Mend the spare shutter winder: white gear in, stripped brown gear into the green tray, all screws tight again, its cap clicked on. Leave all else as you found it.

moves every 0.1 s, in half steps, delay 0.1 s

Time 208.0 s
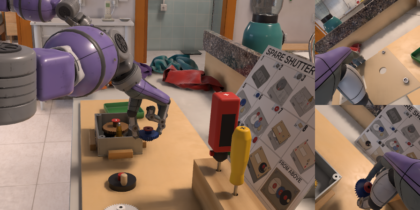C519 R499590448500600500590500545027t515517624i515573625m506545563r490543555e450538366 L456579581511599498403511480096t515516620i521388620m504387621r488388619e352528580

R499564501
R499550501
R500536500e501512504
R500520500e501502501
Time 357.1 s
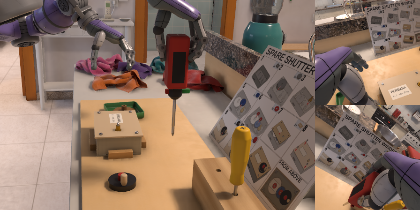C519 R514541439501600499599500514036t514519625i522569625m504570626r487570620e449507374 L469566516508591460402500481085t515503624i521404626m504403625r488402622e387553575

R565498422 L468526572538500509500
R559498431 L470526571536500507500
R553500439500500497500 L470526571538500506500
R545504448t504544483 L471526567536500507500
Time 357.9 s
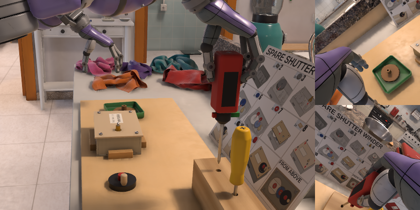C519 R533545417501600499599499515036t516519625i522569625m504570625r487569619e449512370 L458575541500600500402500481085t515503624i521404626m504403625r488402622e374545579

R499498501
hold
R500500500
R499506499
R500514497
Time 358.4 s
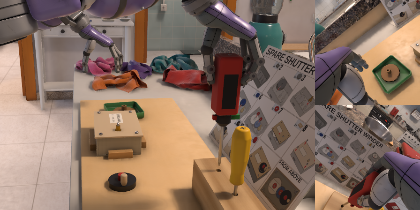C519 R533545417501600499599499515036t516519625i522569625m504570625r487569619e449513370 L458575541500600500402500481085t515503624i521404626m504403625r488402622e374545579

R500520497
R500520500
R500518500
R500514500
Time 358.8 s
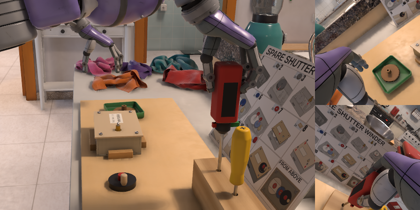C519 R533549416501600499599499515036t516519625i522569625m504570625r487569619e449515369 L458575541500600500402500481085t515503624i521404626m504403625r488402622e374545579

R500508500
R499502501
hold
hold
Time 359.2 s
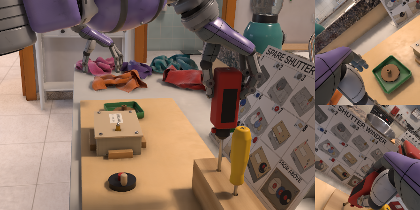C519 R533551416501600499599499515036t516519625i522569625m504570625r487569619e449516368 L458575541500600500402500481085t515503624i521404626m504403625r488402622e374545579

R500520500500498500500
R500540500500496500500
R501548499
R501538499500498500500t502544483i498478493
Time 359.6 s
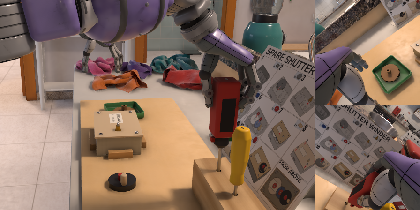C519 R533557416501600499599499517036t516519625i522569625m504570625r487569619e449518368 L458575541500600500402500481085t515503624i521404626m504403625r488402622e374545579

R500528500
R497520500
R500508500500500500500
hold
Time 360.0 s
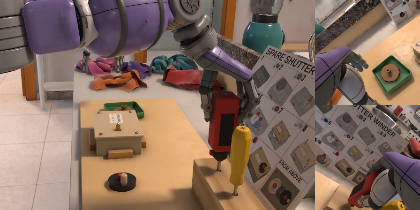C519 R533563416501600499598499517036t516519625i520570625m504570625r487569619e449521367 L458575541500600500402500481085t515503624i521404626m504403625r488402622e374545579

R500498500
hold
R499500499t500534489i500483495m501490496r501494499
Rt500512498i500494499m500496499r500498500
Rt500499500i500501500m500501500r500501500
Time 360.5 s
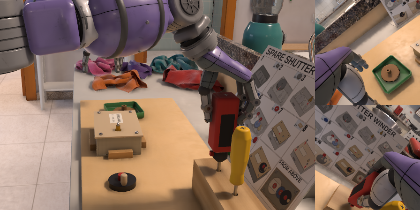C519 R533563416501600499598499517036t516519625i521570625m504570625r487570620e449521367 L458575541500600500402500481085t515503624i521404626m504403625r488402622e374545579

Rt500499500r500501500
R500500500t500499500i500502500m500502500r500502500
Rt500499500i500502500m500502500r500503500
Rt500495499i500506500m500506500r500507500
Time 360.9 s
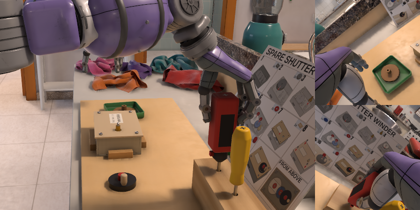C519 R533563416501600499598499517041t516516625i521572625m504572625r487571620e449521367 L458575541500600500402500481085t515503624i521404626m504403625r488402622e374545579

Rt500492499i500511500m500510500r500512501
Ri500512500m500511500r500513501
Rt499496500i500507500m500507500
Rr501502501
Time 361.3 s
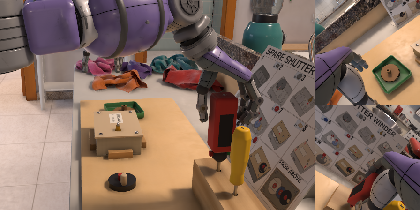C519 R533563416501600499599499517059t516509624i521583626m504583626r487584621e449521367 L458575541500600500402500481085t515503624i521404626m504403625r488402622e374545579

hold
Rt500501500
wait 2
R500476500
R500448500
